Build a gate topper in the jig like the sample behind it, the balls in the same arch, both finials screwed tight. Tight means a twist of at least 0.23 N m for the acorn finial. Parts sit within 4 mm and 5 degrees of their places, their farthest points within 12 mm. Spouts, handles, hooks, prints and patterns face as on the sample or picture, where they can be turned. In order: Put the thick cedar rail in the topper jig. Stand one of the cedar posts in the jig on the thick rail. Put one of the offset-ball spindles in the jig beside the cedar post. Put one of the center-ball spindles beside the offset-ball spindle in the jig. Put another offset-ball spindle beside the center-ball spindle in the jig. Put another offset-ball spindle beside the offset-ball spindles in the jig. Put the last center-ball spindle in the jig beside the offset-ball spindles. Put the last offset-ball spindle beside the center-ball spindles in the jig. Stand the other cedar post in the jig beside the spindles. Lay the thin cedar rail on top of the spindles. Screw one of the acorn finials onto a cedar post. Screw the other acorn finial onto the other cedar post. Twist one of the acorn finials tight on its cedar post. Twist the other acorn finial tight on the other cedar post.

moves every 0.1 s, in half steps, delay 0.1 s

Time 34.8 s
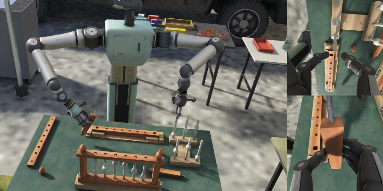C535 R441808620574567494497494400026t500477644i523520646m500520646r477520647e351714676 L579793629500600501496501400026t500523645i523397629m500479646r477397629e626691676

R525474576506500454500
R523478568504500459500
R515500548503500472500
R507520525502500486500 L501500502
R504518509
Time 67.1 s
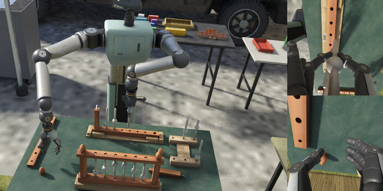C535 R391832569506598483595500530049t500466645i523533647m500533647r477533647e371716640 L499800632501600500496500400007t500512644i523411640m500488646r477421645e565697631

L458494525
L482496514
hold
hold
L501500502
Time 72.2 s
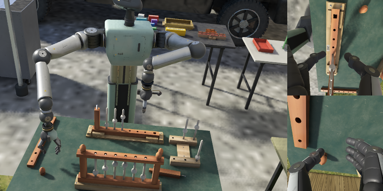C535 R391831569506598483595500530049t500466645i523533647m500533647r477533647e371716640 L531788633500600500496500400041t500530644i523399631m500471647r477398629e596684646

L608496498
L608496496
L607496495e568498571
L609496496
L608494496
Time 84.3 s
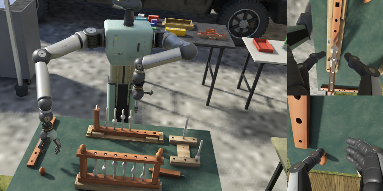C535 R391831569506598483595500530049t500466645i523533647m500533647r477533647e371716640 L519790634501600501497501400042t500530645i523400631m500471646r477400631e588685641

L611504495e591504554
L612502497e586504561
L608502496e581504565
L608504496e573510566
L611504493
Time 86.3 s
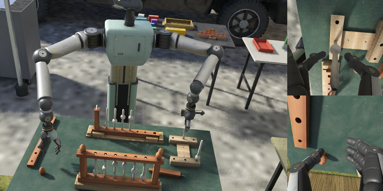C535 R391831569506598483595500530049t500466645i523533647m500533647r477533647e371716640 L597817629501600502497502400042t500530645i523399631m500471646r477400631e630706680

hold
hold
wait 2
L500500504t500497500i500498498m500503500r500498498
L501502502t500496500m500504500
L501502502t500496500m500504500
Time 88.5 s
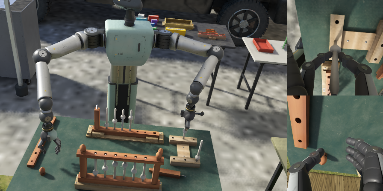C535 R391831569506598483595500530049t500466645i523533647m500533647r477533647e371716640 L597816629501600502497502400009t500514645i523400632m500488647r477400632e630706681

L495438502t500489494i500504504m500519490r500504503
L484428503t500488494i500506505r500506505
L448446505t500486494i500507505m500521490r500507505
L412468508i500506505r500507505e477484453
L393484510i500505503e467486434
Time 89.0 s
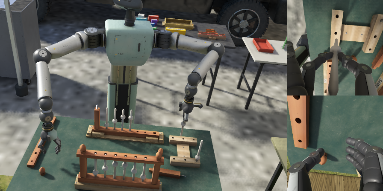C535 R391831569505598483595500530049t500466645i523533647m500533647r477533647e371716640 L586803630501600502497502400006t500513644i523408638m500489646r477409638e629701679

L386486509i500504503r500505503e459488426
L387486510i500502501e451492423
L389486512r500504502e444494422
L389486512m500522489r500504502e440494424
L391486511e431490423
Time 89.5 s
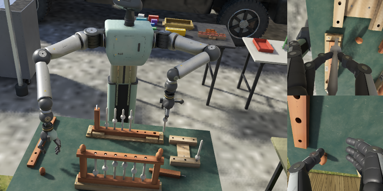C535 R391831569506598483595500530049t500466645i523533647m500533647r477533647e371716640 L556799632501600501497501400006t500513644i523416643m500489646r477415642e616698660

L389486512r500504502e415474421
L390484509e411472428
L393486510500502500500r500504502e406486434
L399486509e415492446
L421490509e430496461
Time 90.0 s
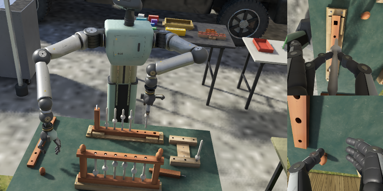C535 R391832569506598483595500530049t500466645i523533647m500533647r477533647e371716640 L527796634502600501496501400006t500513644i523416643m500489646r477420644e592693641

L449492507e450492476
L478496505e474488490
hold
hold
L503498503
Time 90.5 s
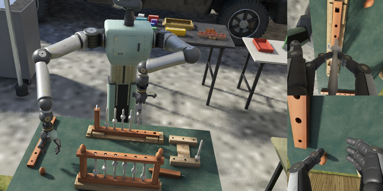C535 R391831569506598483595500530049t500466645i523533647m500533647r477533647e371716640 L520795635501600501496501400006t500513644i523416643m500489646r477421645e584691638

L502502504
L501518502501500502500
L503536503503500503500
L505546502505500502500
L503548503504500500500
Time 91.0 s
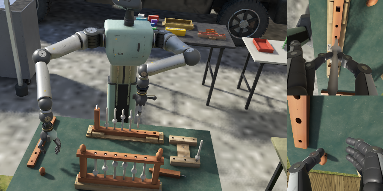C535 R391831569506598483595500530049t500466645i523533647m500533647r477533647e371716640 L520801635500600504496504400006t500513644i523416643m500489646r477421645e585696637

L502538504
L502524504501500502500
L502518504
L502516504
hold
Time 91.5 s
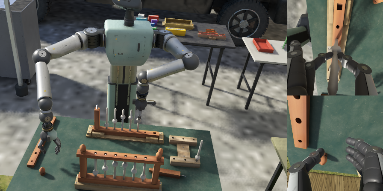C535 R391831569506598483595500530049t500466645i523533647m500533647r477533647e371716640 L520809635500600505496505400006t500513644i523416643m500489646r477421645e584702636

hold
hold
L503514501
L503526501
L504536505
L504544505
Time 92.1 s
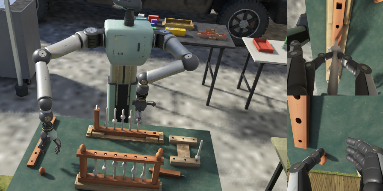C535 R391831569506598483595500530049t500466645i523533647m500533647r477533647e371716640 L519811635500600505496505400006t500513643i523416643m500489646r477421645e584704636

L504544505
L505540502
L505528502
L505526507
hold
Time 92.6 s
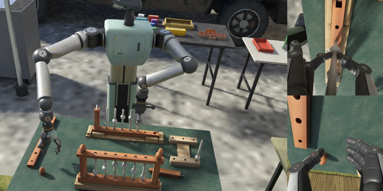C535 R391831569506598483595500530049t500466645i523533647m500533647r477533647e372716640 L519816635499600505496505400006t500511642i523416643m500488645r477421645e584707636

hold
L507520506
L507514506
L507508506e496500495
L507506506
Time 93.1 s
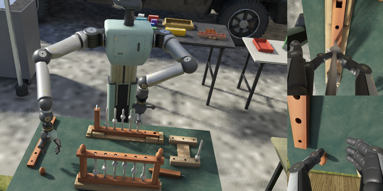C535 R391832569506598483595500530049t500466645i523533647m500533647r477533647e372716640 L520816635499600505496505400006t500511642i523416643m500488645r477421645e584706636

L506506504
hold
hold
hold
L503506503t500494498i500497499m500511496
L503504503t500499500i500499500m500501500
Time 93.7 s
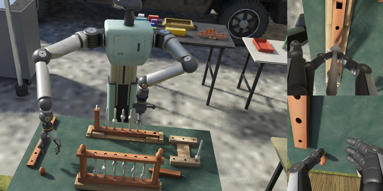C535 R391831569506598483595500530049t500466645i523533647m500533647r477533647e371716640 L520815635499600505496505400006t500512643i523416643m500488645r477421645e584705636

L503502503t500501500m500499500
L503500503i500502501
L503498503t500501500
L502492504t500502500i500501501m500499500r500498499
L502478504t500506500i500496498m500495500r500495497
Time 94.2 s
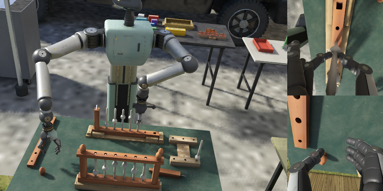C535 R391831569506598483595500530049t500466645i523533647m500533647r477533647e371716640 L520815635500600505496505400011t500515644i523417643m500486646r477420645e584705636

L503458501t500508501i500488492m500493501r500487492
L502430499i500488491r500486492
L503408497i500492494r500485490
L514404492i500490492r500489492e514434518
L530420484i500490492r500495495e524440524
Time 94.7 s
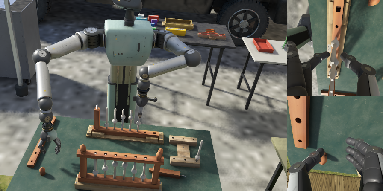C535 R391831569506598483595500530049t500466645i523533647m500533647r477533647e371716640 L521796634500600505496505400025t500522644i523406637m500480646r477402633e588692639

L556454469500500500500r500496496e544466531
L584488457r500496496
L595502452499500498500i500498498r500496496
L597502448497500499500r500496496
L592502451
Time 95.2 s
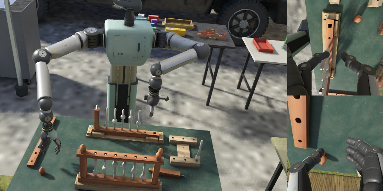C535 R391831569506598483595500530049t500466645i523533647m500533647r477533647e371716640 L542791622500600505496505400025t500522644i523399631m500479646r477402633e602688649

L592502451i500497497
L592502451497500499500
L594502450e523498523
L596504451r500496496e516496517
L596502449497500499500
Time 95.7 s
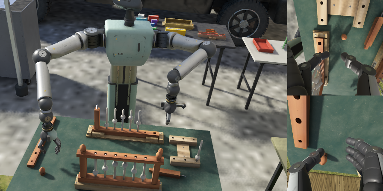C535 R391831569506598483595500530049t500466645i523533647m500533647r477533647e371716640 L567791607500600504496504400025t500522644i523400631m500479646r477402634e610688656

L592502451
L591502453
L593502453497498499500
L594502450r500496496
L594502450497500499500
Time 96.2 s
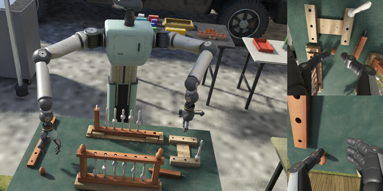C535 R391831569506598483595500530049t500466645i523533647m500533647r477533647e371716640 L592792593500600503497503400025t500522644i523400631m500479646r477403634e612690657

L591502449
L588506452497500499500
L580516458r500496497e469536465
L552542475e473548468
L518570492e485560476
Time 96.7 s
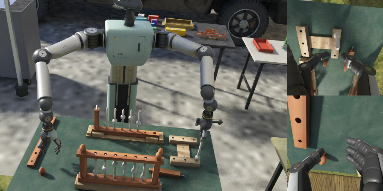C535 R391831569506598483595500530049t500466645i523533647m500533647r477533647e371716640 L612797581500600502496502400025t500522644i523400631m500479646r477402633e606697650

L504584500r500496496e486570482
L500584504e482564484
L500574504r500496497
L499560503r500498498
L500548504r500497497
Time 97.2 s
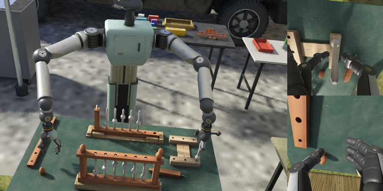C535 R391831569506598483595500530049t500466645i523533647m500533647r477533647e371716640 L613818581500600502496502400025t500522644i523400631m500479646r477399631e602712647

L499528503
L499512503
hold
L500498504
hold
hold
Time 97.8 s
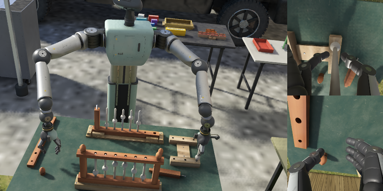C535 R391831569506598483595500530049t500466645i523533647m500533647r477533647e371716640 L613822581500600501496501400025t500522644i523400631m500479646r477398629e601715646

L499498503499500498500
L497498503
L497498503
hold
hold
L499502503t500498500i500498498m500503500
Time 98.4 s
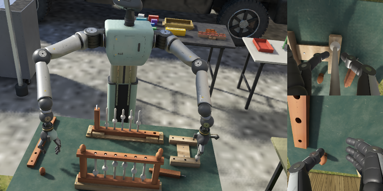C535 R391831569506598483595500530049t500466645i523533647m500533647r477533647e371716640 L612822580501600501496501400025t500522644i523400631m500479646r477398629e602714646

Lt500496500m500505500
hold
Lt500496500m500505500
Lt500496500m500505500
Lm500505500
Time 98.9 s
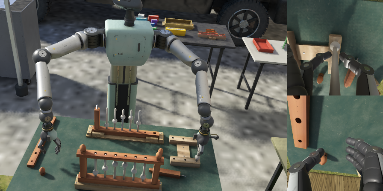C535 R391831569506598483595500530049t500466645i523533647m500533647r477533647e371716640 L612822580501600501496501400014t500518644i523400632m500486647r477398629e601715646

L502500504t500496501m500505500
Lt500496501m500500499
Lt500496500m500499499
Lt500498499m500506498
Lt500493496i500500499m500516494r500504504
L500498504t500488494i500503502m500523490r500506505
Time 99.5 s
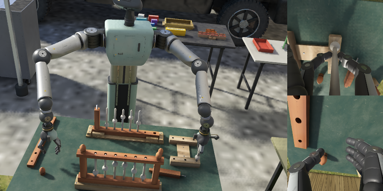C535 R391831569506598483595500530049t500466645i523533647m500533647r477533647e371716640 L612822580501600501496501400008t500514645i523401632m500488646r477398630e601715646

L500480504t500487494i500505504m500524489r500506505
L499460503t500487494i500505504m500522489r500506505
L495438504i500503502r500506505
L487430510i500502502r500507505
L460444528500496500500i500502501
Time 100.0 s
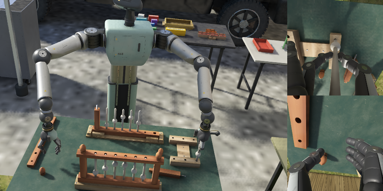C535 R391831569506598483595500530049t500466645i523533647m500533647r477533647e371716640 L611813581501600501496501400007t500514644i523409639m500489646r477406637e604710648

L432468549500492500500
L417484560500490500500r500505503
L414488562501490502500
L410488564501490502500i500497498m500521490r500505503
L411488561501488502500e512492512
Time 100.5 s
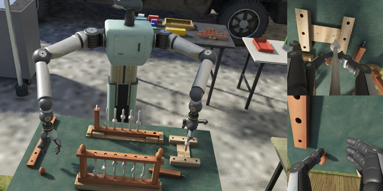C535 R391831569506598483595500530049t500466645i523533647m500533647r477533647e371716640 L590806596501600501505500400007t500514644i523415643m500489646r477414642e615703658

L411488561501488502500e504494505
L412490563501490502500e500498500
L412490563501490502500
L413488560501490502500
L411488561501490502500
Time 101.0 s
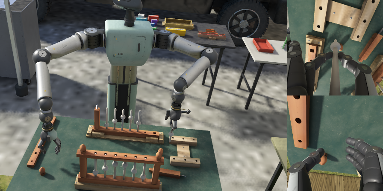C535 R391831569506598483595500530049t500466645i523533647m500533647r477533647e371716640 L566803612501600500515500401007t500514644i523415642m500489646r477416643e615702658

L413488560501490502500
L411490561501490502500e468486468
L413490560501488502500e457474462
L415488559501488502500e454484461
L422490556501490502500e455498463
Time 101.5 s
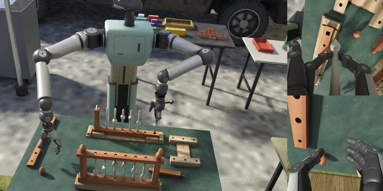C535 R391832569506598483595500530049t500466645i523533647m500533647r477533647e371716640 L542800628500600500525500403007t500514644i523415642m500489646r477416643e606699650

L439492544501494502500
L461494530500496500500
L481496517
L494498507501498502500
hold
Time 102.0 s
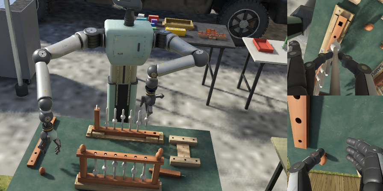C535 R391832569506598483595500530049t500466645i523533647m500533647r477533647e371716640 L532799635500600500529500404007t500514644i523415642m500489646r477416643e599699645

hold
L502518504
L502538504
L502548504501500502500
L503548503
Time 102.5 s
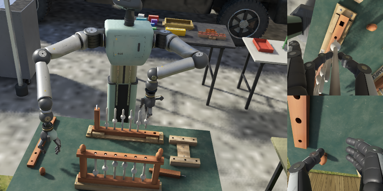C535 R391831569506598483595500530049t500466645i523533647m500533647r477533647e371716640 L532806635499600501529501404007t500514644i523415642m500489646r477416643e599704644

L503538503
L501524502
L502516504
L502514504
L501508502
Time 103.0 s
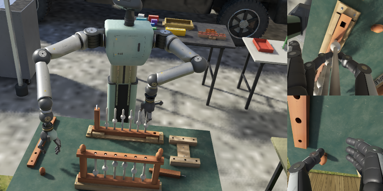C535 R391831569506598483595500530049t500466645i523533647m500533647r477533647e371716640 L532813635499600501529501404007t500514644i523414642m500489646r477416643e599709644

hold
hold
L502514504
L502526504
L502536504
L502538504
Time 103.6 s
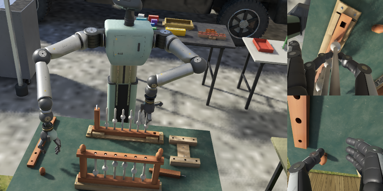C535 R391831569506598483595500530049t500466645i523533647m500533647r477533647e371716640 L532816635499600501529501404007t500514644i523414642m500489646r477416643e598711644

L503536503
L502532504e495516498
L502528505m500522489r500502501
L504528505
hold
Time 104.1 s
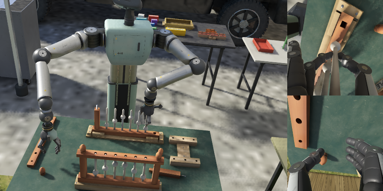C535 R391831569506598483595500530049t500466645i523533647m500533647r477533647e372716639 L532819635499600500529500404006t500514644i523414642m500489646r477417643e597713643

hold
L504524505t500490496m500517493
L504518505t500497499i500499500m500506498
L504512505t500501500m500501500
L502508505m500499500
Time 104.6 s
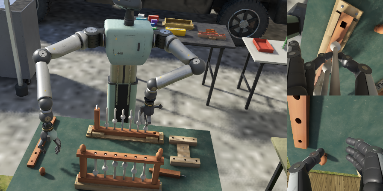C535 R391832569506598483595500530049t500466645i523533647m500533647r477533647e372716639 L532819635499600501529501404008t500514644i523414642m500488646r477418644e598712644

L502504505t500501500
L502496505t500501500i500502501
L502482505t500503500i500501501m500497500r500499499
L502462504t500507500i500494496m500492500r500492495
L503434501t500508500i500489492r500487492
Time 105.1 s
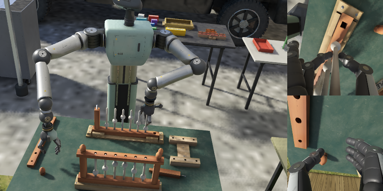C535 R391831569506598483595500530049t500466645i523533647m500533647r477533647e371716640 L532817635498600501529501404014t500517644i523414642m500486646r477417643e599710644

L503412503t500505500i500489492r500487491
L503404503t500502500i500492494r500489492e508430509
L503410503r500492493e502414510
L503430501i500495496r500494495e495428509
L503454501i500494494
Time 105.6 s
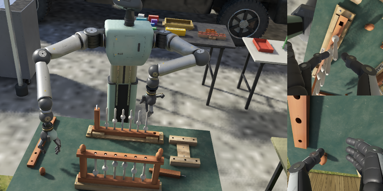C535 R391831569506598483595500530049t500466645i523533647m500533647r477533647e371716640 L533794635498600500529501404026t500523644i523404635m500479646r477400632e600692647

L503478501r500496496
Li500497497r500497497
Lr500497497
L502500504
hold
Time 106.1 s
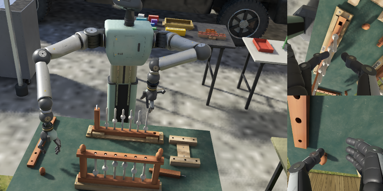C535 R391831569506598483595500530049t500466645i523533647m500533647r477533647e371716640 L533790635498600501529501404026t500523644i523401632m500479646r477400631e601690647

hold
Lt500502502i500497498m500497501r500498498
Lt500515505i500504503m500485504r500504503
Lt500530505i500512509m500466504r500511508
Lt500544501i500520513m500460501r500517511
Lt500540496i500520511m500463496r500519509
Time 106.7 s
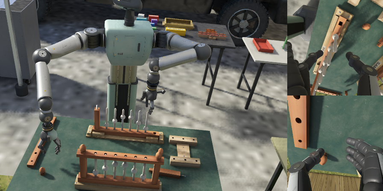C535 R391831569506598483595500530049t500466645i523533647m500533647r477533647e371716640 L533790635498600501529501404081t500548650i523411640m500450651r477414642e601690647

Li500515507m500476496
Lt500515495i500508503m500488497r500506501
hold
Lt500503499
B500502496
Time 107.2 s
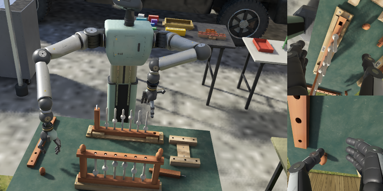C535 R391831569506598483595500530049t500466645i523533647m500533647r477533647e371716640 L533790635498600501529501404126t500575645i523425646m500426647r477426646e601690647

B500508484
B501516466
B501524450
B502530440
B502533436
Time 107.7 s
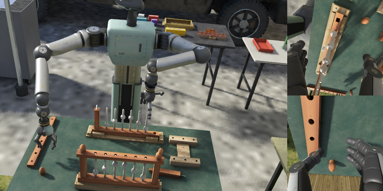C535 R380832585503598483599500517049t500466645i523533647m500533647r477533647e370716658 L530790630499600501516501401126t500576645i523425646m500426647r477426646e599690634

B502533434
B502530439
B502525448
B501518461
B500509479
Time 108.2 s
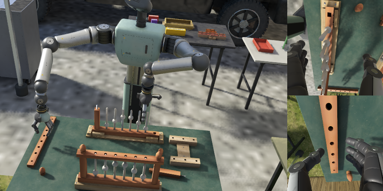C535 R368831611500598482600500496049t500466645i523533647m500533647r477533647e374716684 L524790625499600501495501400126t500576645i523425646m500426647r477426646e592690613

hold
hold
hold
hold
hold
